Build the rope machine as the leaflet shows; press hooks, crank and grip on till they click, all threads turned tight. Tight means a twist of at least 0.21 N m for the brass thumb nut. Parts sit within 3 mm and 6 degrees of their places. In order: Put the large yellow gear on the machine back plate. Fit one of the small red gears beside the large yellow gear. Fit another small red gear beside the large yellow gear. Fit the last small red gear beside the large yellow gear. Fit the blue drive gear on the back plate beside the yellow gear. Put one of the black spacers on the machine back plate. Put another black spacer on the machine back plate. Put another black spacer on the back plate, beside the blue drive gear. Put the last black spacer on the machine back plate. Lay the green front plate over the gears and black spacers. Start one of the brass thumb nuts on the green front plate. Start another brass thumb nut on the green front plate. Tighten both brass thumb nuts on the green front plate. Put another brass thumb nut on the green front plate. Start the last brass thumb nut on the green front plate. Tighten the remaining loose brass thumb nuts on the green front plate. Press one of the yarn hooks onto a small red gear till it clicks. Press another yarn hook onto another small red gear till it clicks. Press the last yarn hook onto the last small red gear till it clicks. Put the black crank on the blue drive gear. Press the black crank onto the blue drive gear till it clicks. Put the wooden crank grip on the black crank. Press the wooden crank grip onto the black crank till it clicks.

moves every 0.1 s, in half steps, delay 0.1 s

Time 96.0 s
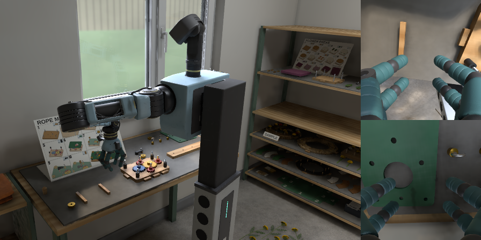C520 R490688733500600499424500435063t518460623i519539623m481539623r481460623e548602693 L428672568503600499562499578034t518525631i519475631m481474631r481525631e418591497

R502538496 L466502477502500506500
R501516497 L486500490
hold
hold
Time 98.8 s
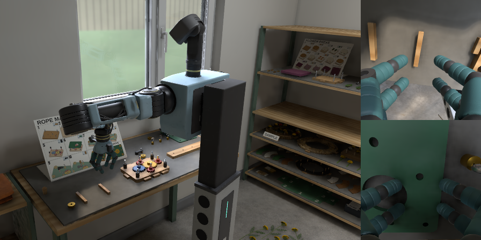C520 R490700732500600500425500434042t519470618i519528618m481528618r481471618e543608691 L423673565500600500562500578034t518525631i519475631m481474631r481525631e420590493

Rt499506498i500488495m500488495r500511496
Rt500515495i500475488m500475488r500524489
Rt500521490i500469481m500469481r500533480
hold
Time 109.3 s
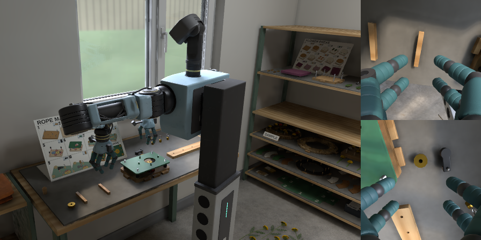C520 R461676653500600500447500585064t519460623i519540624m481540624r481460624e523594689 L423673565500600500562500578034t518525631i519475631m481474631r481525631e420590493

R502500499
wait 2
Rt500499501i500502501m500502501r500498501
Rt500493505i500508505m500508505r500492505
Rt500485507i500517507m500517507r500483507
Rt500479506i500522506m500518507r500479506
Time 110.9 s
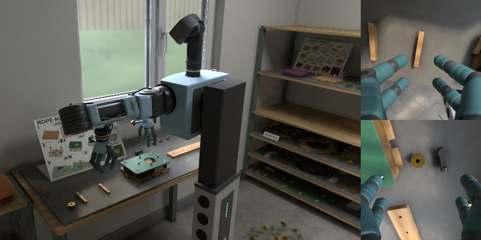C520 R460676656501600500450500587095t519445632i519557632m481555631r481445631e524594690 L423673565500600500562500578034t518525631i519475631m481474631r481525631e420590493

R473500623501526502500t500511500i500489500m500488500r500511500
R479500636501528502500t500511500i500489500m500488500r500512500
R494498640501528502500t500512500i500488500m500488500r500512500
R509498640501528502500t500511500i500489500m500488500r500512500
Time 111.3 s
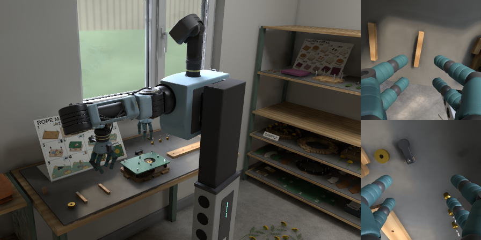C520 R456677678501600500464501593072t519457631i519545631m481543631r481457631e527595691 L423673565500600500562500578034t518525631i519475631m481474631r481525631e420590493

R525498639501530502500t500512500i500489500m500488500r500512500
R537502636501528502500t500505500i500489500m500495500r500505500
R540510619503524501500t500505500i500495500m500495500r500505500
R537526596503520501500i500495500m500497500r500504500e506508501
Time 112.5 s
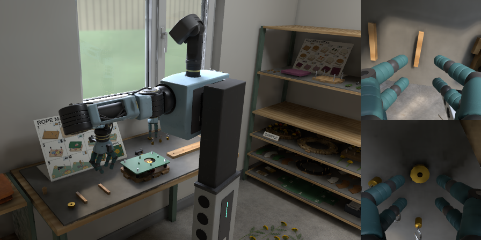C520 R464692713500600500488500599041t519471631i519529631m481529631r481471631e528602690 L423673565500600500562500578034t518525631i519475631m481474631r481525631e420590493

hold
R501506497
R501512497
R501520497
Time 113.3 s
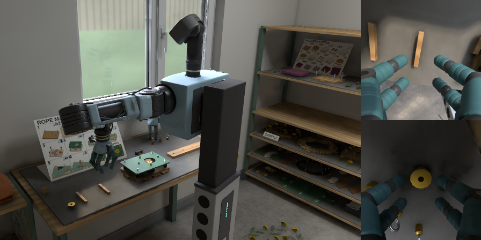C520 R464696713500600500488500599041t519471631i519529631m481529631r481471631e527605689 L423673565500600500562500578034t518525631i519475631m481474631r481525631e420590493

hold
R502500499
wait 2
Rt500512500i500488500m500488500r500512500
R502500499
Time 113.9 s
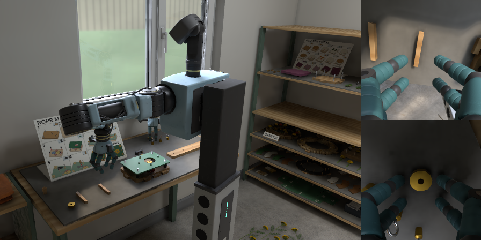C520 R464697713500600500488500599041t519471631i519528631m481529631r481471631e526605688 L423673565500600500562500578034t518525631i519475631m481474631r481525631e420590493

Rt500512500i500488500m500488500r500512500
R502498499t500501500i500497500m500495500r500505500
R502496499t500503499i500497499m500499500r500501500
Rt500509496i500487495m500491496r500509496
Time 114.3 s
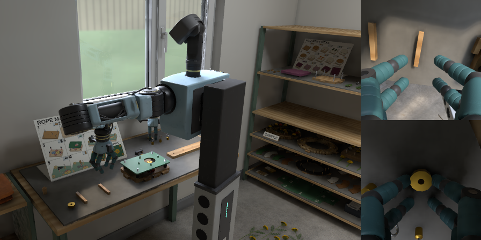C520 R464697713500600500488500599025t519480632i519521632m481517631r481483631e526605688 L423673565500600500562500578034t518525631i519475631m481474631r481525631e420590493

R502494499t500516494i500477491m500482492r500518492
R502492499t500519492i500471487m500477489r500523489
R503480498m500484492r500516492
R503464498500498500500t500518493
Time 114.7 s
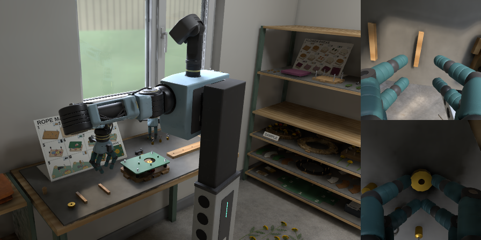C520 R464696713500600500488500599021t519482631i519520632m481506626r481494626e527604689 L423673565500600500562500578034t518525631i519475631m481474631r481525631e420590493

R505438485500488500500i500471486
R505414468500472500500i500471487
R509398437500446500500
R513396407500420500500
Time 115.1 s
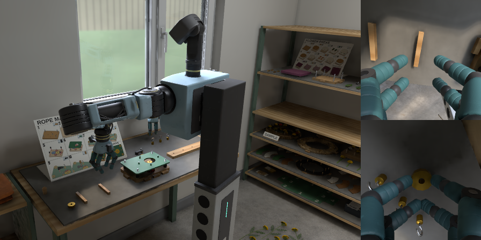C520 R464685710500600500478500598017t519484630i519518631m481506626r481494626e533597692 L423673565500600500562500578034t518525631i519475631m481474631r481525631e420590493

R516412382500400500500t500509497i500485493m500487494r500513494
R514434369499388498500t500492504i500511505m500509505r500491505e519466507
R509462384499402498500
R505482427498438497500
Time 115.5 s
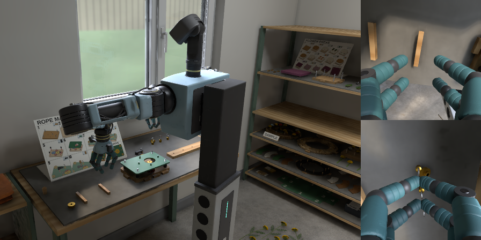C520 R466671690499600501427499568000t519490629i519507628m481508628r481492628e539590694 L423673565500600500562500578034t518525631i519475631m481474631r481525631e420590493

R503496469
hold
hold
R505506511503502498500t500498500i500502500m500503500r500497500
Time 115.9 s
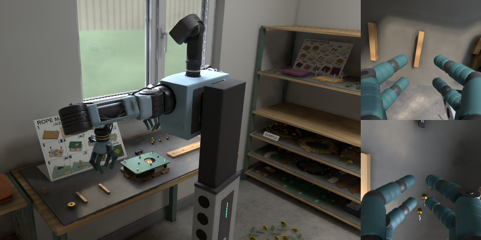C520 R466670684500600500416500554013t519485631i519515631m481514631r481486631e538590694 L423673565500600500562500578034t518525631i519475631m481474631r481525631e420590493

R505516526507506496500t500486500i500514500m500515500r500485500
R508532548512512492500t500484500i500516500m500516500r500484500
R507544562515516490500
R509542561515514490500
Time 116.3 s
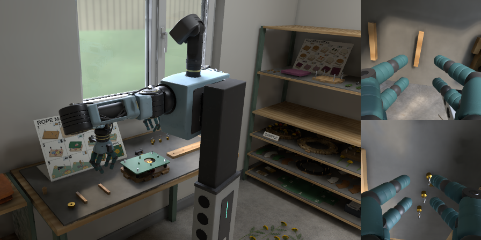C520 R467673689504600505418501558038t519472631i519526631m481526631r481474632e536592693 L423673565500600500562500578034t518525631i519475631m481474631r481525631e420590493

R508532545512510492500
R505516526508506497500
R504506509m500501500
hold
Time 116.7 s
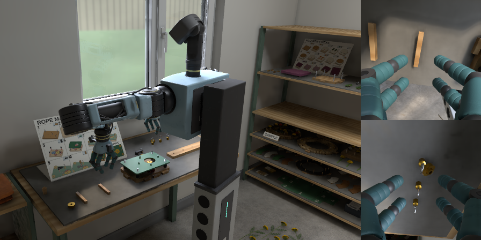C520 R468679697509599510422500562045t519469631i519531631m481530631r481470631e534593693 L423673565500600500562500578034t518525631i519475631m481474631r481525631e420590493

hold
hold
R500488500507490496500t500502499i500496499m500496499r500504499
R497476499515476490500t500508498i500487497m500487497r500513497
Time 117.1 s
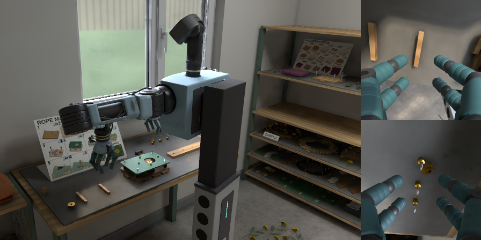C520 R468678697509599512421500561045t519469631i519530631m481530631r481470631e533593693 L423673565500600500562500578034t518525631i519475631m481474631r481525631e420590493

R494476499531454482500t500503500i500495499m500495499r500505499
R494482499545436477500t500509499i500487497m500486497r500514497
R493494497558422479500t500498501i500505501m500505501r500495501
R493506497564414484500
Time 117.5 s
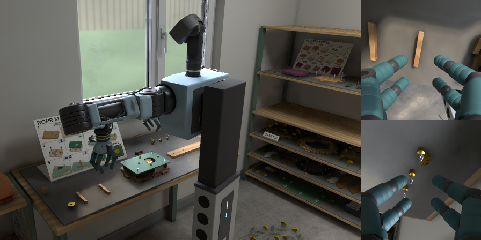C520 R467675698512592539405499531027t519477630i519520629m481520629r481481629e528590691 L423673565500600500562500578034t518525631i519475631m481474631r481525631e420590493

R497534495567414492500i500508502
R498556494562420500500
R502562492548436504500
R503552493533454507500
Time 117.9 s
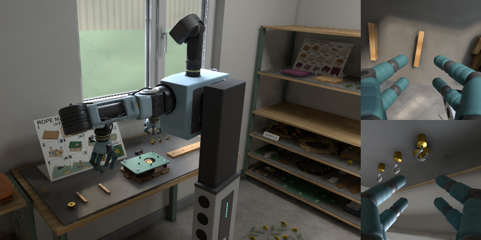C520 R465682698488570570402500482039t519472631i519528631m481528631r481473631e522594689 L423673565500600500562500578034t518525631i519475631m481474631r481525631e420590493

R504532495518474505500
R503514498508488502500
R503504498
hold
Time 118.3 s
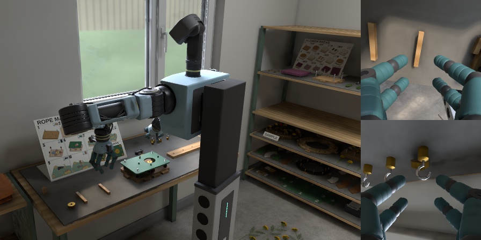C520 R465686698478564573404500471039t519472631i519528631m481528631r481472631e521596688 L423673565500600500562500578034t518525631i519475631m481474631r481525631e420590493

hold
R501510504498498501500
R501520509498496501500
R499530513
R499532513
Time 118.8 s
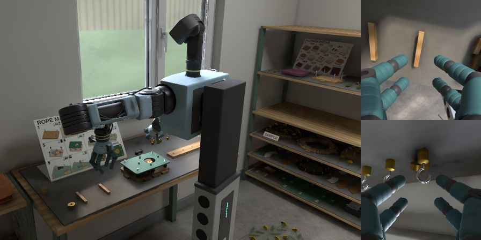C520 R465689699477565573405500470039t519472631i519528631m481528631r481472631e521598688 L423673565500600500562500578034t518525631i519475631m481474631r481525631e420590493

R498528511
R500522507
R501512504
hold
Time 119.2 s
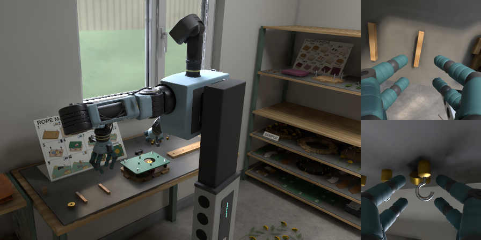C520 R465693701476565573405500469039t519472631i519528631m481528631r481472631e520600687 L423673565500600500562500578034t518525631i519475631m481474631r481525631e420590493

hold
hold
R502498499t500511500i500488500m500489500r500511500
hold
Rt500511500i500488500m500489500r500511500
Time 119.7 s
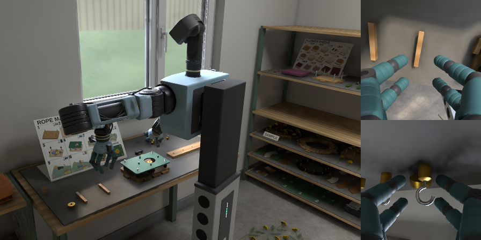C520 R465694701476565573405500469030t519477631i519524631m481524631r481476631e520600687 L423673565500600500562500578034t518525631i519475631m481474631r481525631e420590493

Rt500501499i500497498m500498499r500502499
Rt500506497i500487495m500491496r500509496
R503498501t500513494i500478490m500483492r500517492
R503496501t500516494i500476489m500480491r500520491
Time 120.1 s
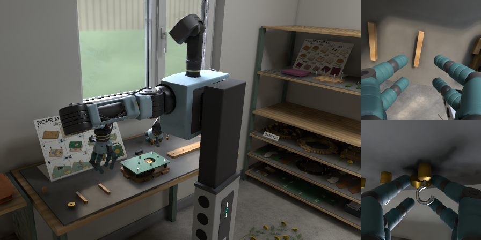C520 R465694701476565573405500469023t519480630i519520631m481515629r481486629e520600687 L423673565500600500562500578034t518525631i519475631m481474631r481525631e420590493

Rt500517494i500474489m500484493r500516493
R502494499t500517494
R501494502
R499488503
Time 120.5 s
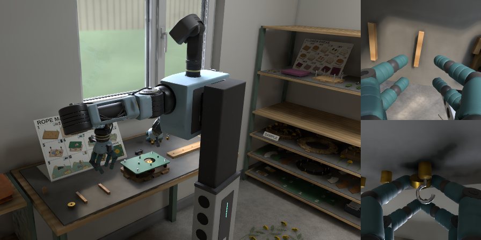C520 R465693701476565573405500469021t519482630i519519631m481506626r481494626e520600687 L423673565500600500562500578034t518525631i519475631m481474631r481525631e420590493

R501482504
R501470504
R502460503
R502452499
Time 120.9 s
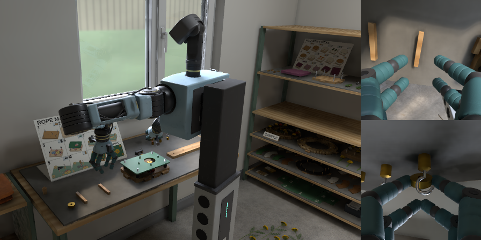C520 R464690702476565573405500469021t519482630i519520631m481506626r481494626e522597689 L423673565500600500562500578034t518525631i519475631m481474631r481525631e420590493

R502448496
R504454495
R504466495
hold
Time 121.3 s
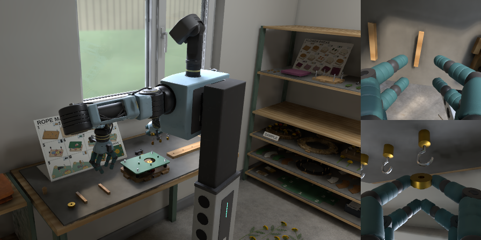C520 R465681701476565572405500469021t519482630i519520631m481506626r481494626e524592690 L423673565500600500562500578034t518525631i519475631m481474631r481525631e420590493

R502492499
hold
R502498499
hold
Rt500515496i500473488m500505503r500495503
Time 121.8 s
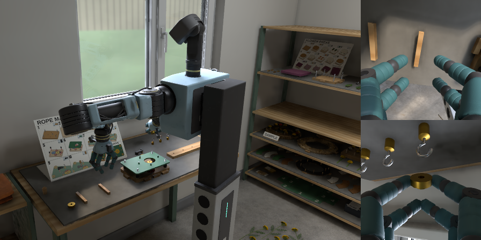C520 R465680701476565573405500469021t519482630i519520631m481506626r481494626e524591690 L423673565500600500562500578034t518525631i519475631m481474631r481525631e420590493

Rm500509504r500491504
Rt500515495m500509503r500491503
Rm500510503r500490503
Rm500510503r500490503
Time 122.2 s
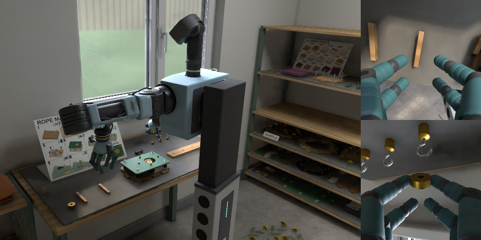C520 R465680701476565573405500469022t519481631i519519631m481514629r481486630e524591690 L423673565500600500562500578034t518525631i519475631m481474631r481525631e420590493

Rm500510502r500490502
Rt500516494m500510502r500490502
Rm500510502r500490502
Rm500510502r500490502
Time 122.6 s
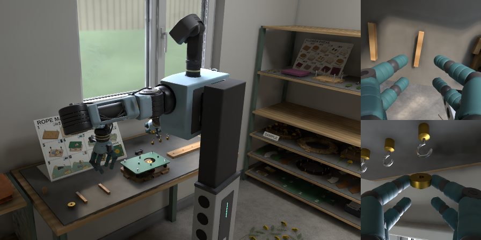C520 R465680701476565573405500469021t519481631i519519631m481526632r481475632e524591690 L423673565500600500562500578034t518525631i519475631m481474631r481525631e420590493

Ri500474489m500510501r500490501
Rm500510501r500490501
Rm500511500r500489500
hold
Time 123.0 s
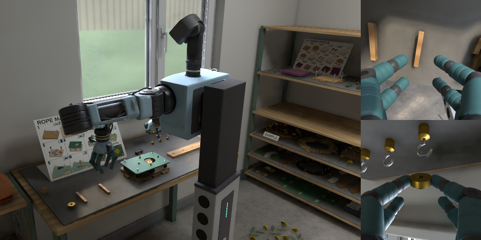C520 R465680701476565573405500469021t519481631i519519631m481537634r481463634e524591690 L423673565500600500562500578034t518525631i519475631m481474631r481525631e420590493

hold
R501490494494506499500
R498484489486516497500
R494484480472532494500
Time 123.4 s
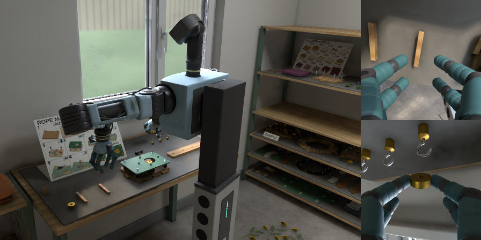C520 R464679700479567571404500473021t519481631i519519631m481542633r481459633e524591690 L423673565500600500562500578034t518525631i519475631m481474631r481525631e420590493

R491490472460544493500
R490500466451554494500
R489512464444560499500
R488520467443562504500
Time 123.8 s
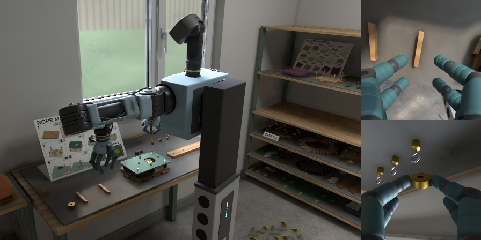C520 R463679694501585553400499503021t519481631i519519631m481542633r481458633e522591689 L423673565500600500562500578034t518525631i519475631m481474631r481525631e420590493

R486524471444562510500
R483528475445560515500
R482530480447560521500
R480530484448562527500
